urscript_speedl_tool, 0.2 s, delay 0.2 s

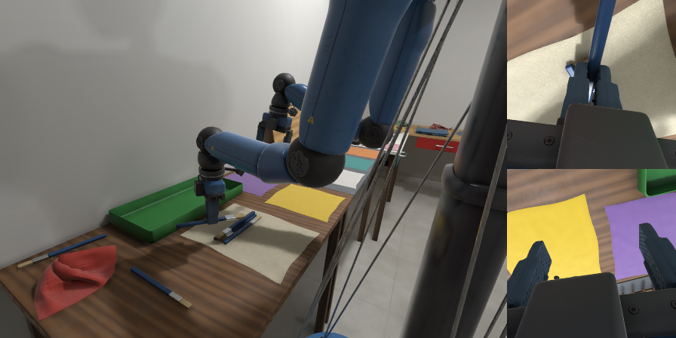R 74 233 930, -12 99 7, -83 -14 53, 94. L -102 378 671, 0 100 -1, -39 1 92, 11. Base. Camera 456, 1 32 95, 100 -4 0

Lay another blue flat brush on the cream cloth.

speedl(in_tool([0.000, 0.000, 0.000, 0.00, 0.00, 0.00]), a=5) # right
rq_move(0) # right
speedl(in_tool([-0.120, 0.020, 0.010, 0.01, 0.01, -0.61]), a=5) # left
rq_move(255) # left
set_base([0.000, 0.000, 0.00])
